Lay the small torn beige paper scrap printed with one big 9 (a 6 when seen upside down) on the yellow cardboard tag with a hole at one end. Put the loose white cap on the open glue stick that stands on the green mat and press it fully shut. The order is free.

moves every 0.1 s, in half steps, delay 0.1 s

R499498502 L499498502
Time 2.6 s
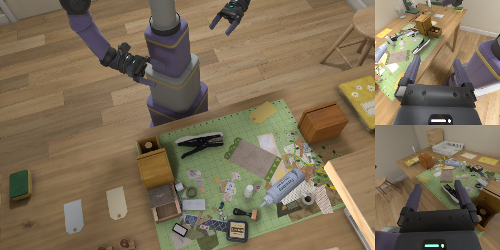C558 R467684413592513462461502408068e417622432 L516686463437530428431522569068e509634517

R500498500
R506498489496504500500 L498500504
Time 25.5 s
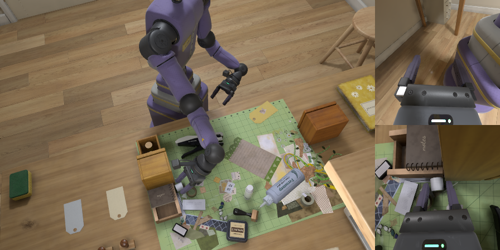C558 R477748342435570469461505592035e488720410 L516792463437530428431522569068e505744518

hold
hold
hold
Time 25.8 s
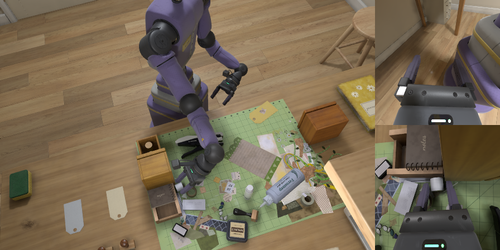C558 R477748342435569469461505592035e488720410 L516792463437530428431522569068e505744518

hold
hold
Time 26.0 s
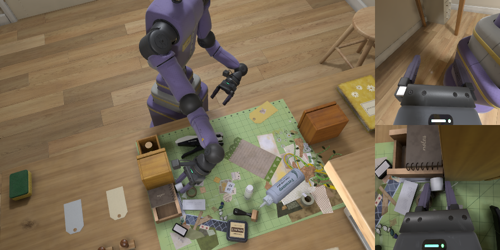C558 R477748342435569469461505592025e488720410 L516792463437530428431522569068e505744518

hold
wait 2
R502490505
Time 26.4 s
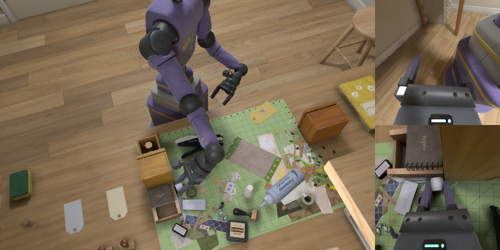C558 R477748342435570469461505592025e488720410 L516792463437530428431522569068e505744518

R505482507498500499500
R513466509496502498500
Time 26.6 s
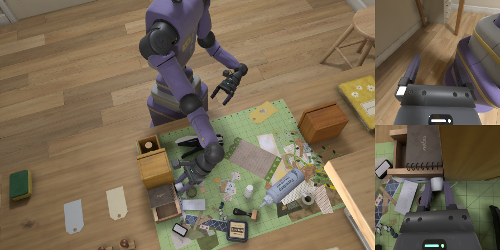C558 R477747342435570469461505592025e489720410 L516792463437530428431522569068e505744518

R520450513493502496500
R527436517489504494500
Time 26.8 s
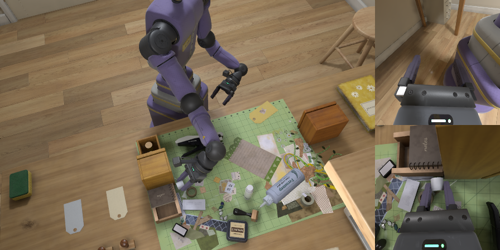C558 R479744343436570468461506592025e490720410 L516792463437530428431522569068e505744518

R534430518487506491500
R538436513479508484500
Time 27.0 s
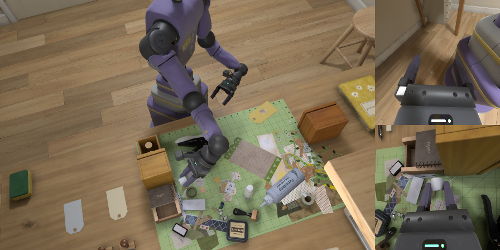C558 R482737344437570466463511592025e492718411 L516792463437530428431522569068e505744518

R543448504470510475500
R548464494462516464500
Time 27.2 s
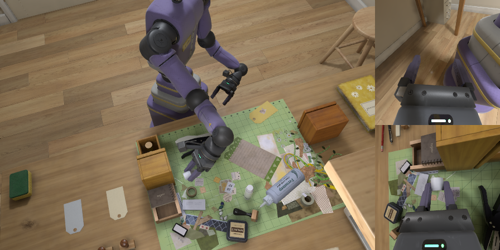C558 R488729346441571461468524592025e497716413 L516792463437530428431522569068e505744518

R552478487457522453500
R551484484459524445500
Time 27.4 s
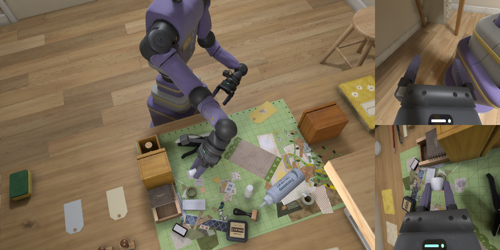C558 R492726345447572456475537590025e498715413 L516792463437530428431522569068e505744518

R554486483464524440500
R556488484470526437500
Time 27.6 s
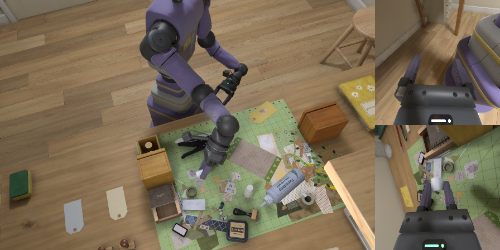C558 R498724343458575448494554584025e500713415 L516792463437530428431522569068e505745518

R554486483475528435500e521474507
R555486486484528435500
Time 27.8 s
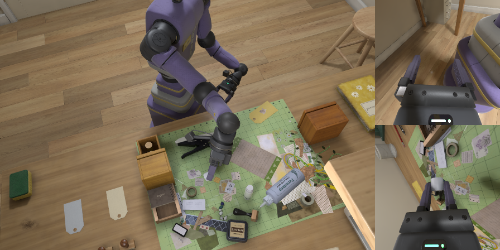C558 R504723340471577443516563576025e502711416 L516792463437530428431522569068e505745518

R556486489491528435500
R554486488498530436500
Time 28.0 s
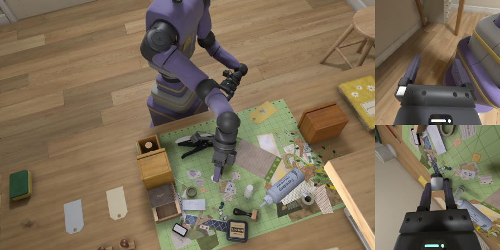C558 R511722338484579440540561569025e504708416 L516792463437530428431522569068e505745518

R554486488506532437500
R554486488513532441500
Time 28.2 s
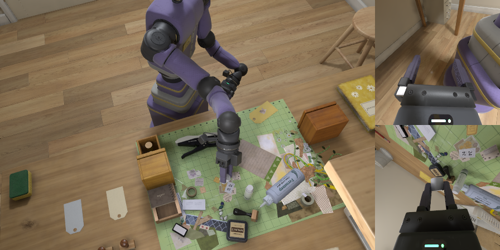C558 R517721337497580440561549562025e505704415 L516792463437530428431522569068e505745518

R553488489515532445500
R548496491517526455500
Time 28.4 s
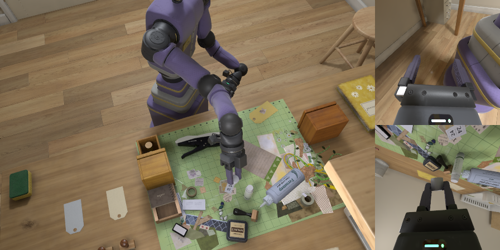C558 R523719335508582444578530555025e506699413 L516792463437530428431522569068e505745518

R542504493516520465500
R530512495510512481500
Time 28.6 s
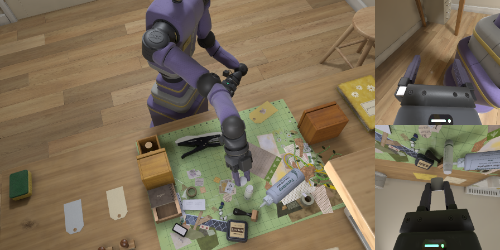C558 R530719333519584449588508546025e503693408 L516792463437530428431522569068e505745518

R519518499505506491500
R509516500
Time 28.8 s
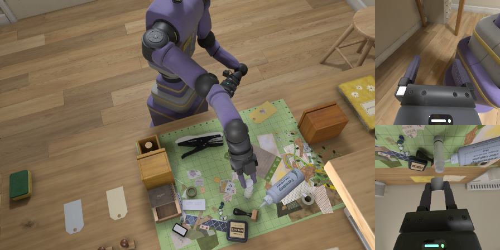C558 R533720332522584451590502543025e502692407 L516792463437530428431522569068e505745518

R501508503
R497502505
